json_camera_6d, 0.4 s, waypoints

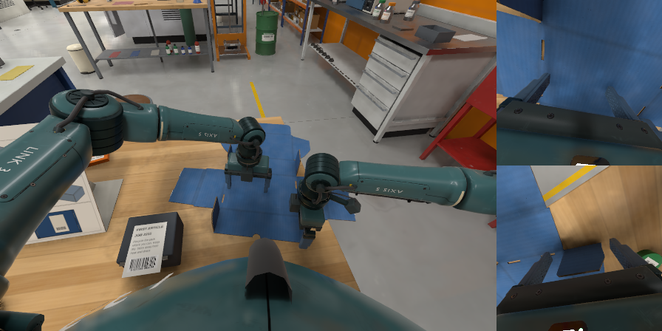R 145 155 541, 2 68 74, -11 73 -67, 109. L -2 66 631, -3 69 72, 99 10 -5, 105. Base. Head 4 47. Camera 530, 0 -68 -73
{"right": {"position": [0.145, 0.155, 0.541], "rotation": [0.993, 0.072, -0.089, -0.114, 0.732, -0.672], "gripper": 0.109}, "left": {"position": [-0.002, 0.066, 0.631], "rotation": [0.109, -0.718, 0.687, 0.994, 0.099, -0.054], "gripper": 0.105}, "base": [0.000, 0.000, 0.000], "head": [0.070, 0.819]}

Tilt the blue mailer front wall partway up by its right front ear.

{"right": {"position": [0.145, 0.152, 0.544], "rotation": [0.994, 0.069, -0.086, -0.110, 0.728, -0.677], "gripper": 0.109}, "left": {"position": [-0.002, 0.071, 0.641], "rotation": [0.109, -0.718, 0.687, 0.994, 0.098, -0.054], "gripper": 0.105}, "base": [0.000, 0.000, 0.000], "head": [0.069, 0.818]}
